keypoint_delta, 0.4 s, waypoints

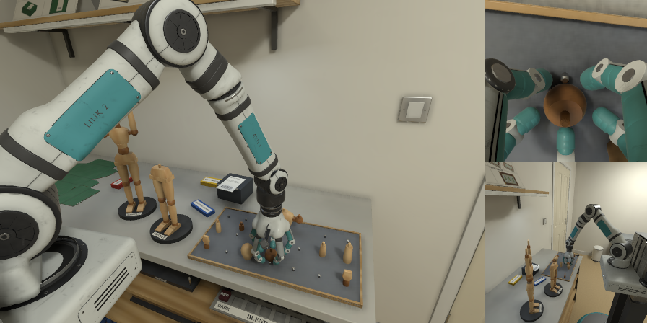R 60 571 596, 0 100 0, -35 0 94, 51, tips 0 -33 147, 32 -10 147, 20 27 146, -20 27 147, -32 -10 147. Camera 600, -2 41 91, 100 4 0

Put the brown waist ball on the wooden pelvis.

R500500500497500508504500491t500505500i495502500m497497500r503496500l505502500
